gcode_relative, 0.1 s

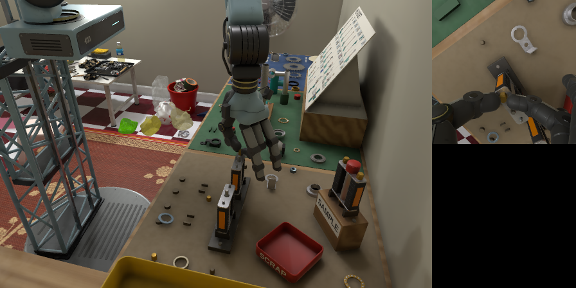R 618 -207 885, 0 0 -100, 73 -69 0, 8, tips 0 -17 158, 30 97 175, 0 14 160, -30 98 175. Base. Camera 634 -916 1359, -10 84 -54, 99 12 0

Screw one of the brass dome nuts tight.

G91 G1 X0.0 Y0.0 Z0.0 A-0.1 B0.0 C9.3 S11.9
M100 (thumb) 0.0 -1.6 0.1
